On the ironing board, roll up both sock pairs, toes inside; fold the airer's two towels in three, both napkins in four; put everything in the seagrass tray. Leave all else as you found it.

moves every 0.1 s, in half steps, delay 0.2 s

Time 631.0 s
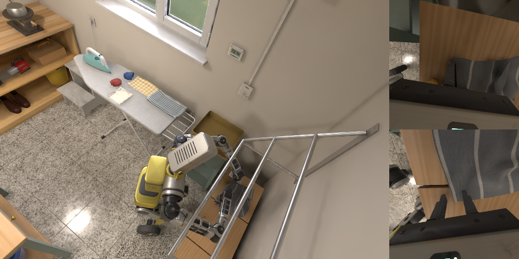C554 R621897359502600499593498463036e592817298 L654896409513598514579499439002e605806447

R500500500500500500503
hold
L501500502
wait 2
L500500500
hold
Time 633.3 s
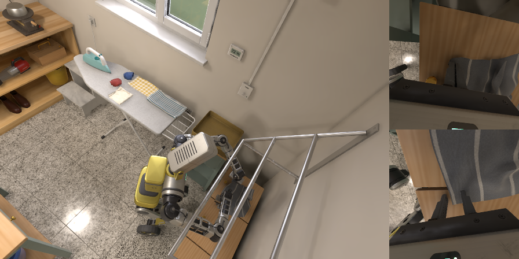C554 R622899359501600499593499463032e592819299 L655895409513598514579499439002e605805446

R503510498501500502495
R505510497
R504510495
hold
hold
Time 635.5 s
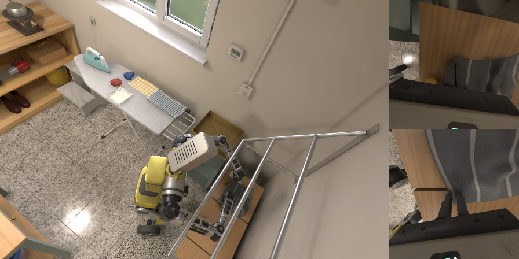C554 R624899359498600500593502464004e592819299 L655895409513598514579499439002e605805446

R502504496
R500502497
R499500498
hold
R500500500
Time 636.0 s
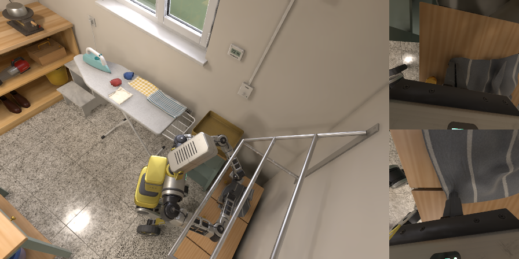C554 R625899358497600501593503464000e592819299 L655895408513598514579499439002e605805446

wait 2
R497494502499500498526
R492490503499500498540
R492490503499500498539
R492494503499500498500
hold
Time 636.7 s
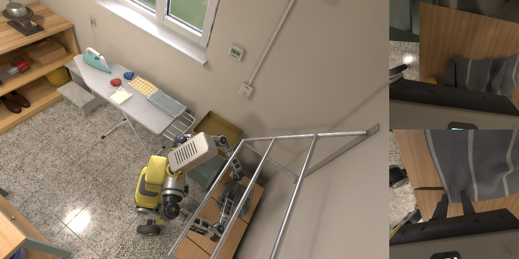C554 R624898358498600501593502464040e592818299 L655895409513598514579499439002e605805446

hold
hold
R500508497
R499516496499500498500
R499518496
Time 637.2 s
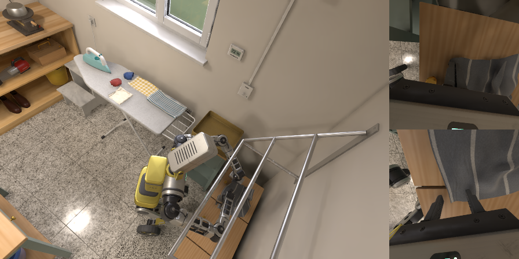C554 R623897359499600500593501464054e592818298 L655895409513598514579499439002e605805446

R500514500502500499495
R502512499
R500512497500500503495
R503512498500500503500
R503512498501500502496
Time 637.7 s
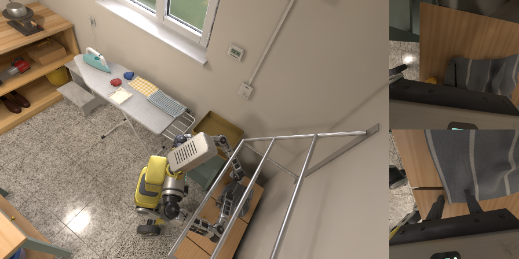C554 R624899358501600500593499464044e592819298 L655895408513598514579499439002e605805446

R505512497501500502500
R502512496501500502495
R504512495
R502512496
hold
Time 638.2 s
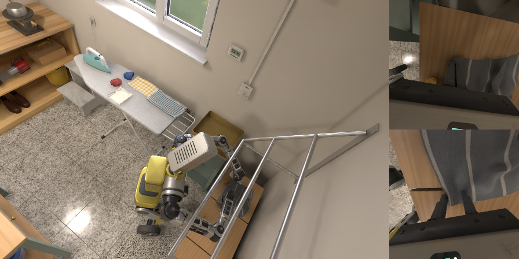C554 R625899358501600500593499463034e592819299 L655895409513598514579499439002e605805446

R500512497500500503500
hold
hold
R502512496501500502495
R504510495501500502490
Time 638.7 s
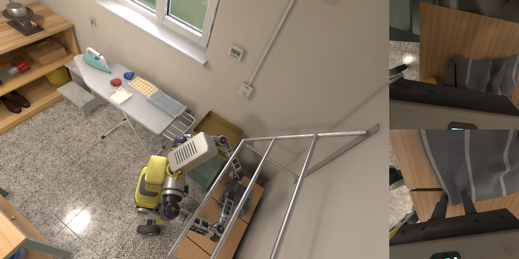C554 R626899357500600500593500463034e592819299 L655895408513598514579499439002e605805446

R502510496
R502510496500500503494
R504510495
R504508495501500502496
R504508495
